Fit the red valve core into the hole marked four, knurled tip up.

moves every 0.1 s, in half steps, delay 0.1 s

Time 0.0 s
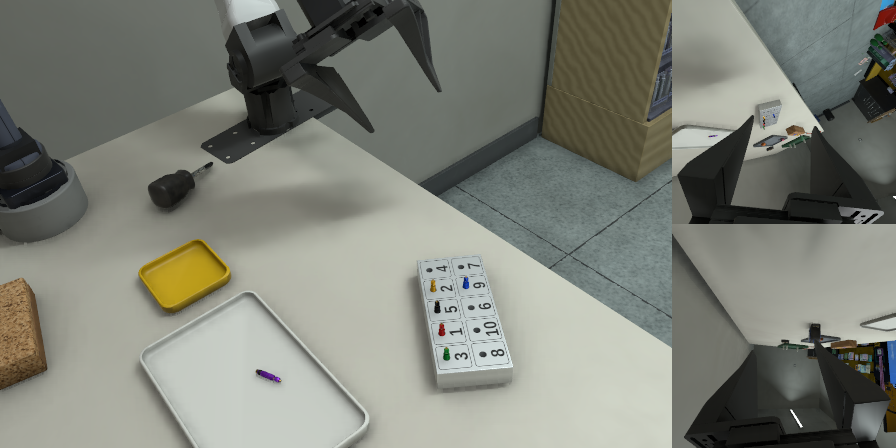C541 R394583290556561444554524581075 L507586389542574448589455507075

hold
L497500490499498506500
L492500475499492516500
L490500451498486528500
L493492423497478538500
L495486397496472544500
L496488379500466548460
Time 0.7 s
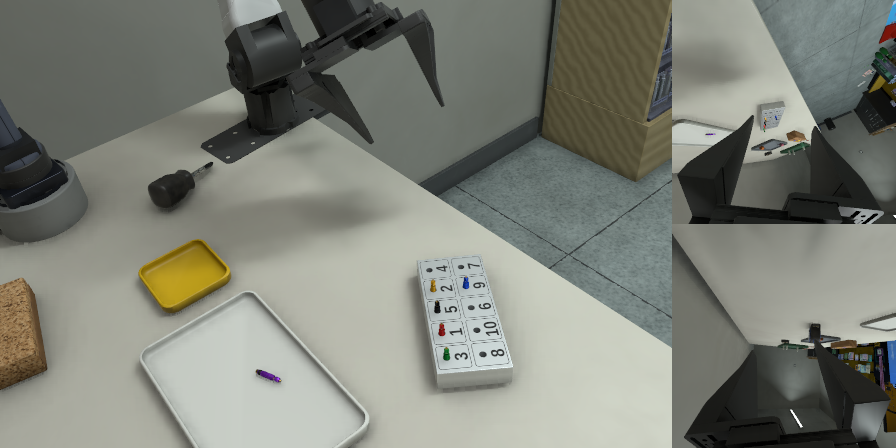C541 R394583290556561444554524581075 L507587382536580452593466512075

L495500371504462551460
L491510367508460551460
L487524368512458551477
L485534370512458549500
L483546374512460545500
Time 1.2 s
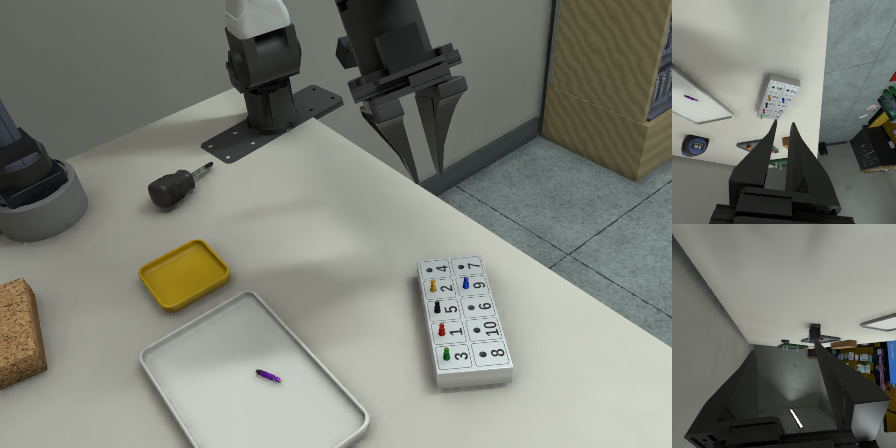C541 R394583290556561444554524581075 L509587356524589461595488530018

L482556380513464539500
L483562392509470533500
L486564406506478523500
L485564439505486516500
L480564474509492513500
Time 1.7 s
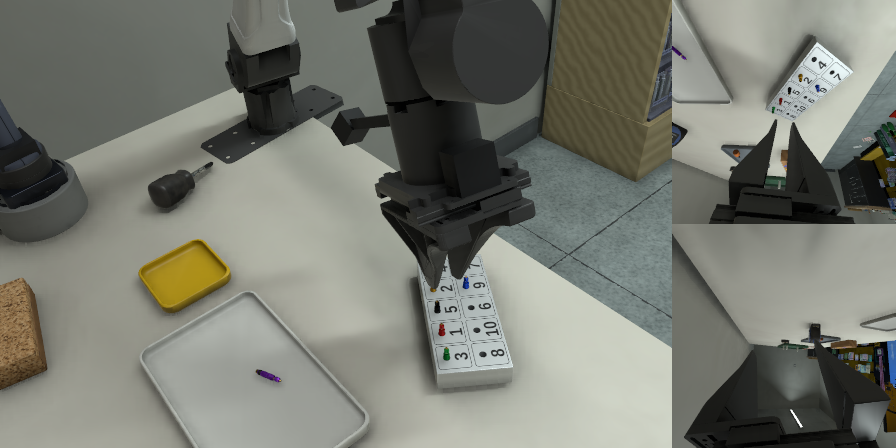C541 R394583290556561444554524581075 L509597337515593468590501544018

L484548495
L494522497504498504500
L498508498500498502500
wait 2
L501502494496502498500
L503504490492504495500
L501526492494506496500
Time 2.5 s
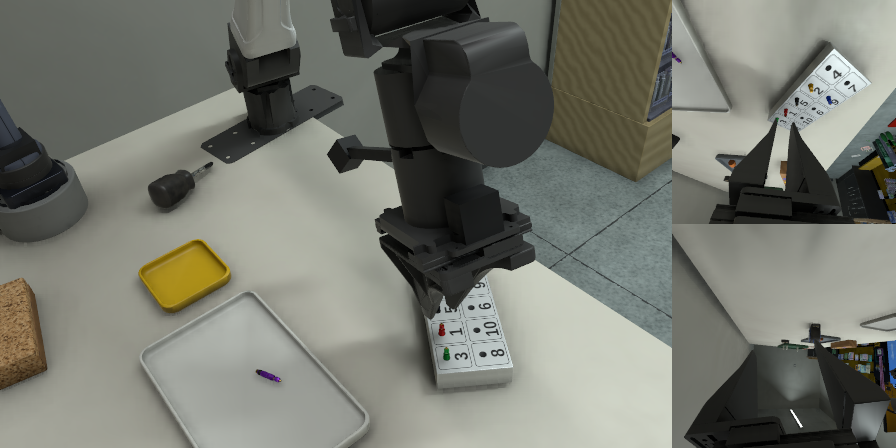C541 R394583290556561444554524581075 L508601336514594470589501545018

L500548496498506498500
L498552500
L498546500500506500500
L498540500502506500500
L498534500
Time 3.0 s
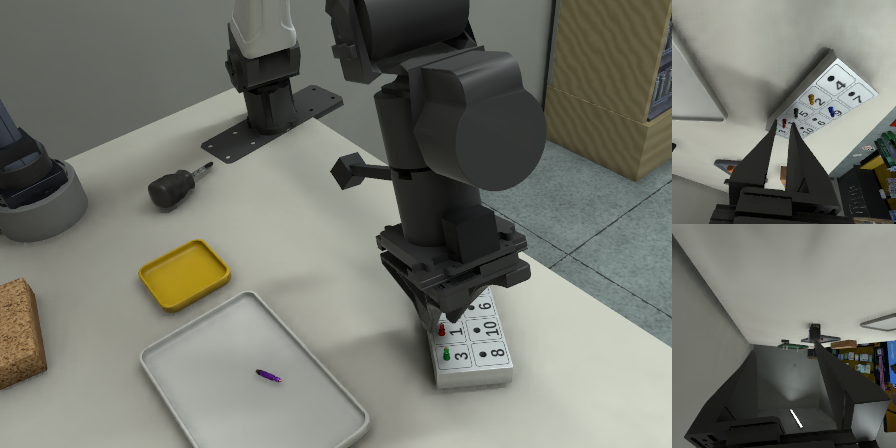C541 R394583290556561444554524581075 L508606337514594470590501544018

L498522498502504500500
L498512498500502500500
L496510500
hold
hold
L496510500500502500481
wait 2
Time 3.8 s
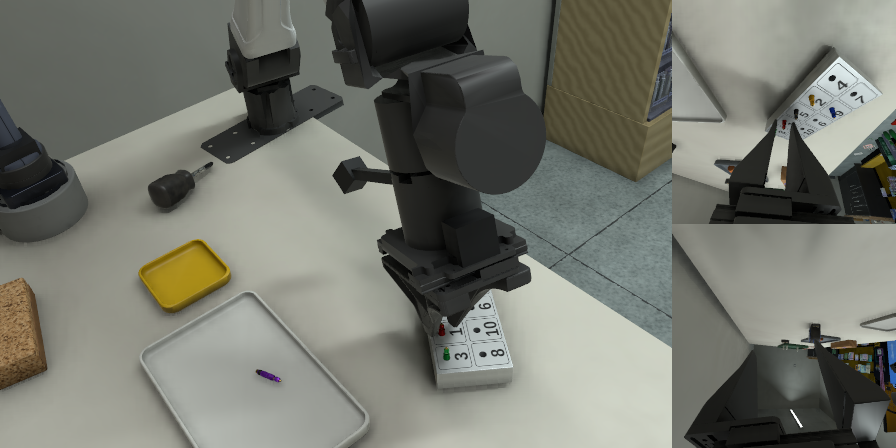C541 R394583290556561444554524581075 L508606336514594469590501543004

hold
L496496502
L496474504
L496456504
L494442503
L497434514498500500500
L501434534498496500500
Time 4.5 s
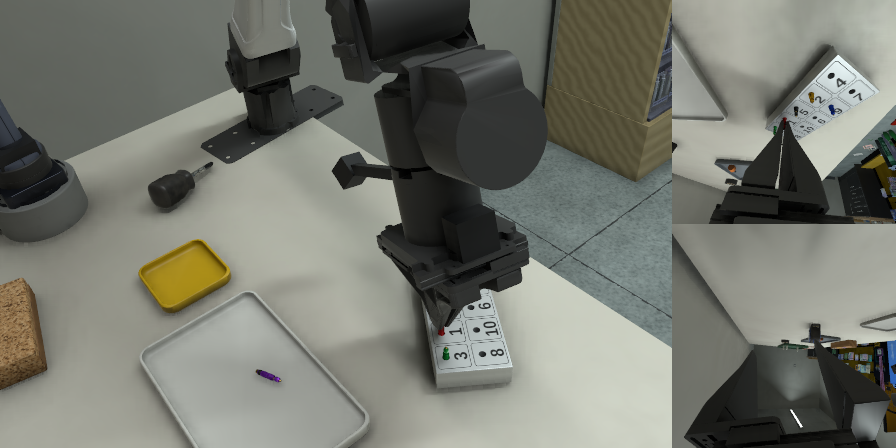C541 R394583290556561444554524581075 L508604337514594470590501543003

L505440555494494497500
L508448571490490495500
L511468587488488495500
L510490591490486495500
L508508571490488495500
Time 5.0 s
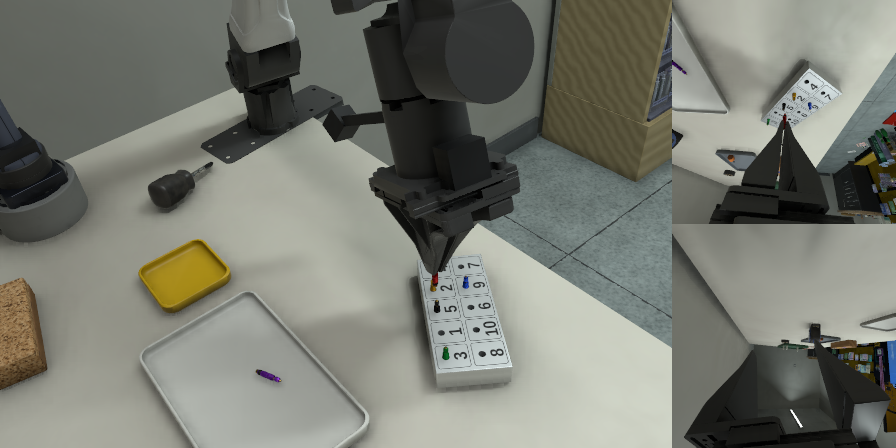C541 R394583290556561444554524581075 L509597349517593468588501548003

L506518545
L504520520492496497500
L503518506
L504510500494500497500
L502502496496500498500
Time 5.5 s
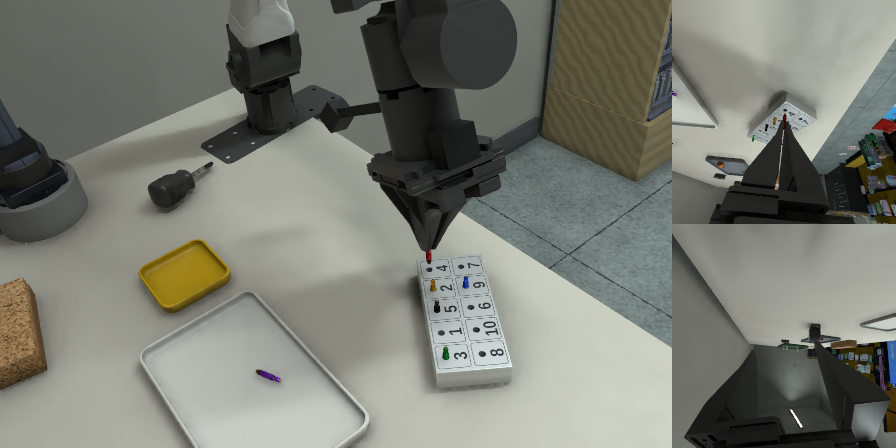C541 R394583290556561444554524581075 L508602356517594469586501551003

L503498494
L503496494
hold
hold
hold
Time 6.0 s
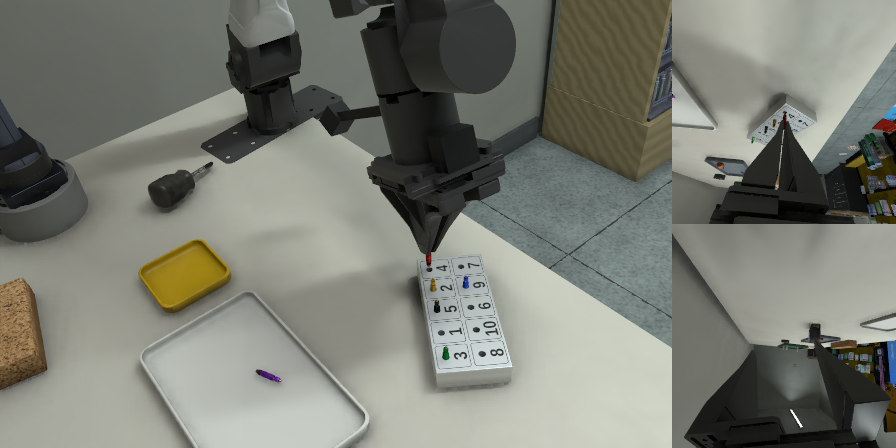C541 R394583290556561444554524581075 L508602356518594469586501551003

hold
L505496488494498497500
L505496484490496497500
L503498488492494499500
L501498494496494500500
L498500500498496502500
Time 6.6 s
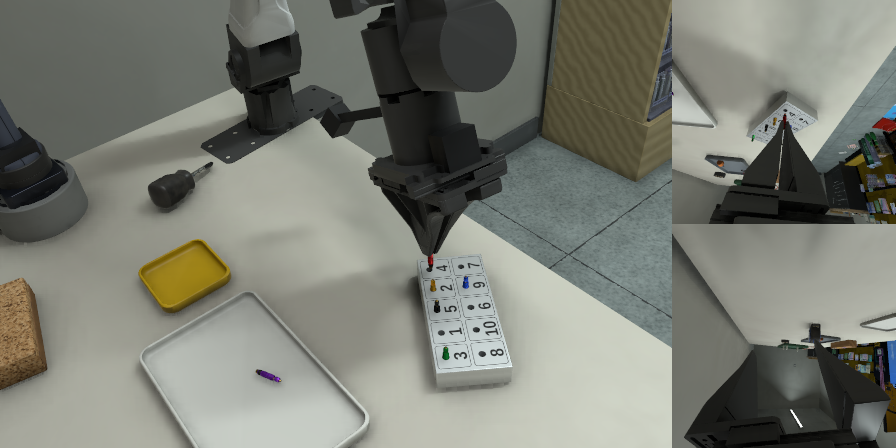C541 R394583290556561444554524581075 L509602355518593468586501551003

hold
hold
L493502509504502502500
L491504515506504503500
L493502513
L497502508502504500500
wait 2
L496512506504502502500
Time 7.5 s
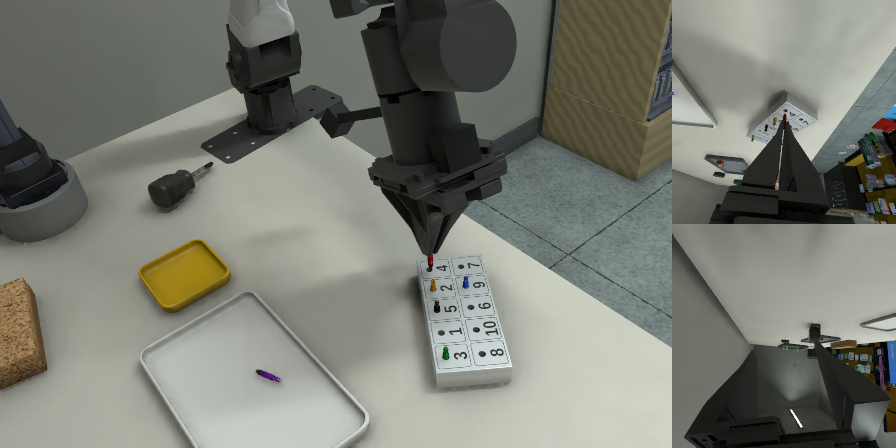C541 R394583290556561444554524581075 L509602355518593468586501551003

L496520506506500504500
L495526508508500505500
L496532506
L498538504
L498540502
L500540500502500502500
L500540500
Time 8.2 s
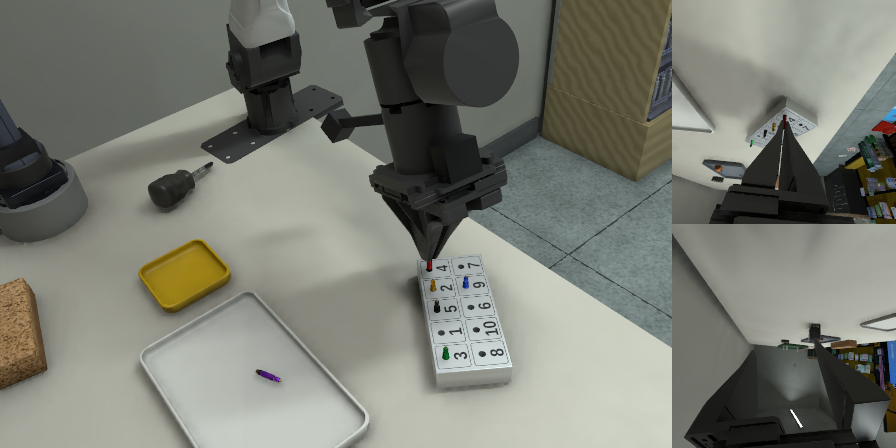C541 R394583290556561444554524581075 L508605355517594471586501551003

L498540504502500502500
L498538504
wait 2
L498520502
L498508502500500500515
L498504500
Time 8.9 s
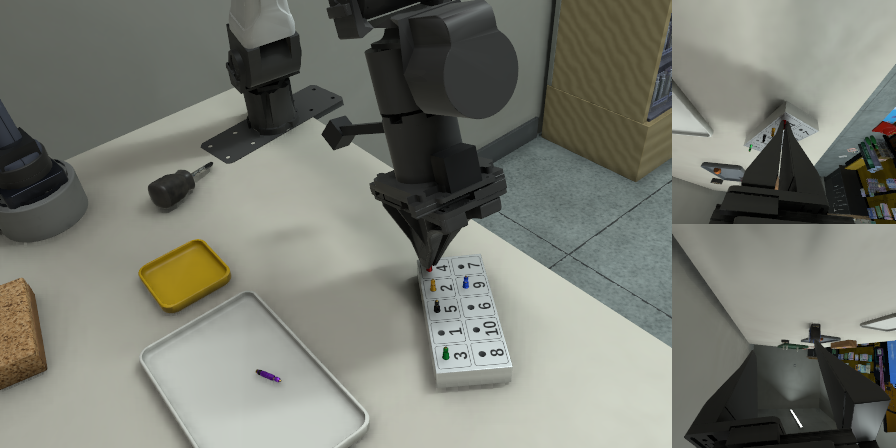C541 R394583290556561444554524581075 L508606355517594470586501551005

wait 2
L500502502
L497484508502500502500
L495460514
L492434523504500502500
L489406529504502502500
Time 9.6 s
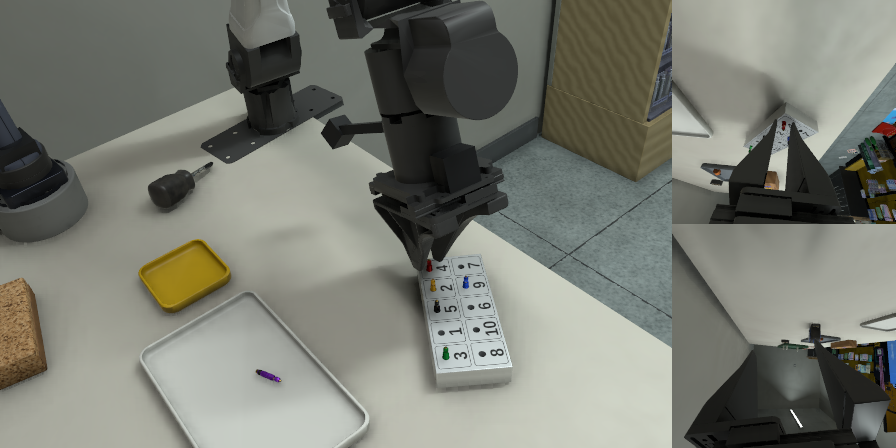C541 R394583290556561444554524581075 L508606357516595473586501551018

L490382525498502500500
L488374523494502497540
L490392521492502497540
L490418517492502497540
L493448513496502500527
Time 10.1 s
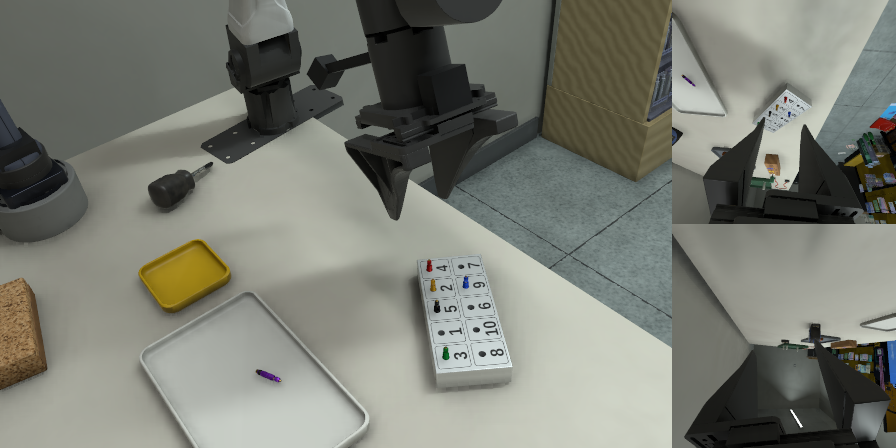C541 R394583290556561444554524581075 L507589359518593469586501551065

hold
hold
hold
hold
hold
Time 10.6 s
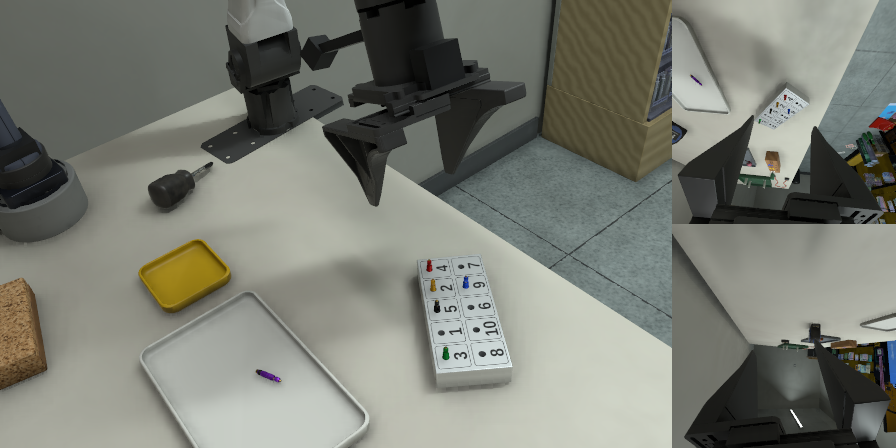C541 R394583290556561444554524581075 L506587360517594470586501551074

hold
hold
hold
hold
hold
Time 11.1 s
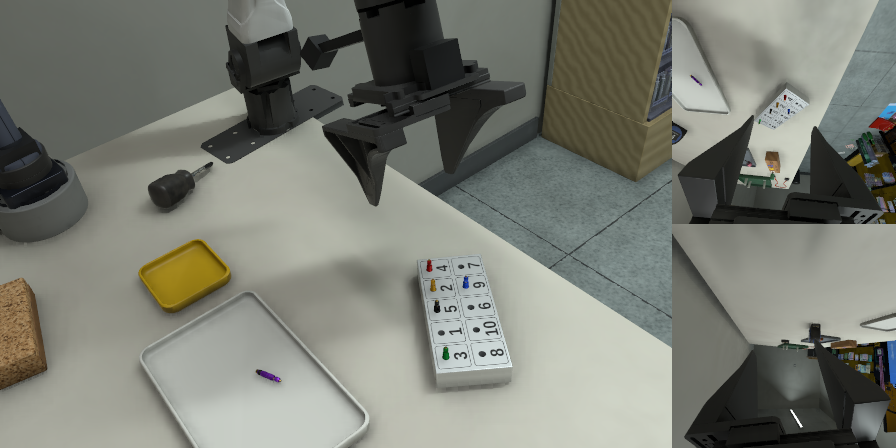C541 R394583290556561444554524581075 L506587360517594470586501551074

hold
hold
hold
hold
hold
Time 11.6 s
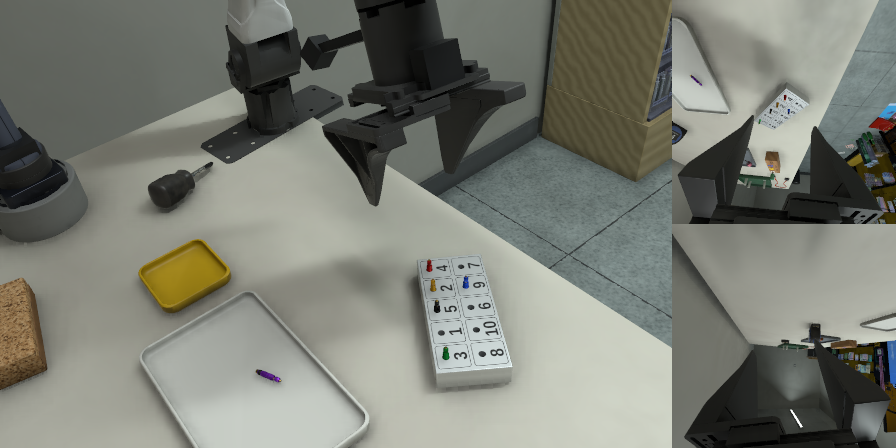C541 R394583290556561444554524581075 L506587360517594470586501551074

done
